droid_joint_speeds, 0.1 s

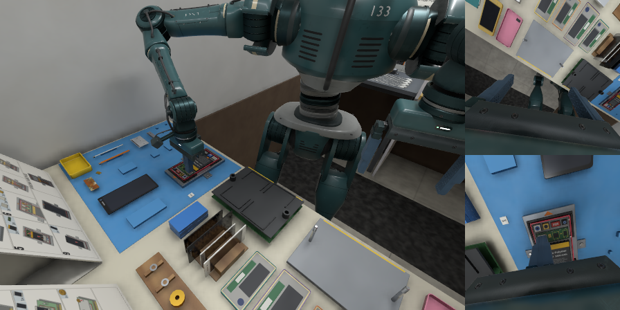R joints 75 76 -114 121 65 -60 72, 308 -335 37, 0 0 -100, -35 -94 0, 0. L joints 86 45 -76 118 -87 101 -106, 386 157 272, 0 0 -100, 0 -100 0, 110. Torso joints 458. Base. Camera 763 -2 532, -73 -29 -62, -40 92 3

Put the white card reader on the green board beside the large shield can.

[0.10, -0.28, 0.17, -0.12, 0.23, -0.20, 0.05, 0.78, 0.00, 0.00, 0.00, -0.02, 0.00, 0.00, -0.01, 0.00, 0.000, 0.000, 0.000, 0.00]
